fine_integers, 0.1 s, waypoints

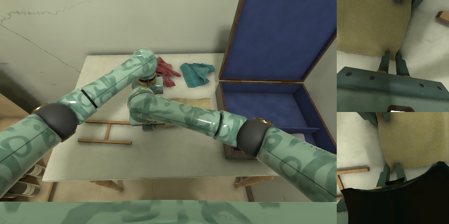R 421 68 15, 24 1 -97, 5 -100 0, 18. L 532 76 14, 1 0 -100, -4 100 0, 17. Base. Head 0 58. Camera 132 0 566, 53 0 -85, 0 -100 0
42132,6833,1514,-31128,-757,-3778,1756,53180,7571,1365,-691,31318,-4,1716,0,0,0,7,10125

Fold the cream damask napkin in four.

42162,6653,1471,-31115,-819,-3759,1758,53081,7404,1116,-678,31311,98,1317,-3,4,-13,85,10121
